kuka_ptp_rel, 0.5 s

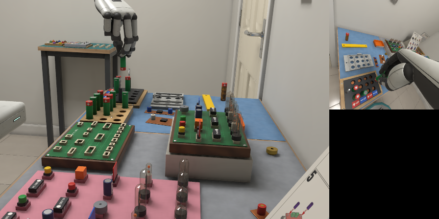R joints -35 0 107 -64 84 68, 535 172 171, 1 -1 -100, 71 -71 2, 8, tips 22 51 176, 33 82 177, 9 80 178, -14 61 80, -31 59 72. Torso joints 366. Base. Camera 769 -942 338, -8 95 -31, 100 9 4

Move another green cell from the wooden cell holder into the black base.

PTP_REL {A1 -3.80, A2 6.16, A3 0.47, A4 0.46, A5 -3.46, A6 8.67}
GRIP(0.0)
